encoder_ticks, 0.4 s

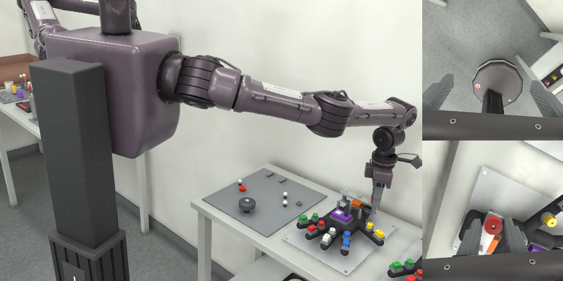R joints 61 62 -63 41 -80 -9 143, 472 -601 91, 1 0 -100, -98 -22 0, 31. L joints 146 54 -139 117 -76 26 166, 424 285 315, 0 0 -100, 39 -92 0, 110. Torso joints 800. Base. Camera -679 -684 747, 79 45 -41, 50 -87 1
2737,2755,1333,2520,1140,1943,3669,31,3713,2659,461,3380,1183,2349,3933,110,800,0,0,2048

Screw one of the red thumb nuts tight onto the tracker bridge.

2799,2762,1204,2528,1162,2018,3129,31,3713,2659,461,3380,1182,2350,3933,110,800,0,0,2048
